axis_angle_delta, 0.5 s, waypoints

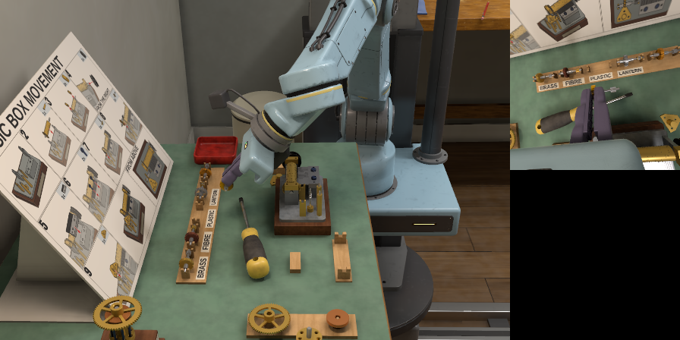R 565 -271 93, 0 -66 -75, -100 0 0, 4. Base. Camera 1441 -172 641, -85 -6 -52, -5 100 -4

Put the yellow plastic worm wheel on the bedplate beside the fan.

position: 0.3 11.2 1.0; rotation: 0.97 0.22 0.09 0.4; gripper: 0.0
base: 0.0 0.0 0.0
